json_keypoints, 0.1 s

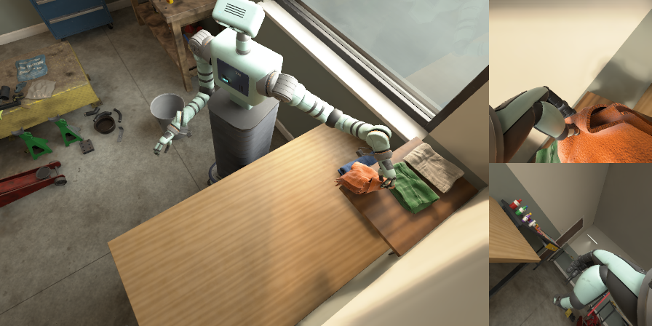R 482 -143 173, 58 1 -81, 81 1 58, 42, tips 13 12 104, 18 66 105, 4 67 105. L 94 801 393, 19 31 -93, -48 -80 -37, 2, tips 6 -26 104, 18 -38 104, 3 -42 107. Base. Camera 789 601 1342, -39 -28 -88, -61 79 3
{"right": {"points": [412.1, -143.8, 270.6, 456.9, -143.3, 155.0, 507.6, -142.5, 191.5], "thumb": [12.7, 11.6, 104.5], "index": [17.6, 66.3, 105.0], "middle": [3.7, 67.1, 105.5]}, "left": {"points": [70.9, 763.6, 504.3, 88.9, 792.5, 388.7, 99.4, 809.8, 396.7], "thumb": [5.5, -25.9, 104.3], "index": [17.7, -38.1, 104.1], "middle": [2.9, -42.2, 107.1]}, "base": [0.0, 0.0, 0.000]}

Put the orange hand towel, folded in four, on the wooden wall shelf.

{"right": {"points": [411.9, -144.1, 270.7, 456.7, -143.5, 155.0, 507.3, -142.7, 191.4], "thumb": [12.5, 11.2, 104.3], "index": [17.7, 66.1, 105.0], "middle": [3.1, 67.0, 105.2]}, "left": {"points": [76.2, 775.0, 500.4, 93.6, 805.6, 385.2, 103.1, 821.8, 392.7], "thumb": [15.9, -57.5, 91.3], "index": [15.2, -21.1, 94.9], "middle": [4.4, -29.2, 100.2]}}
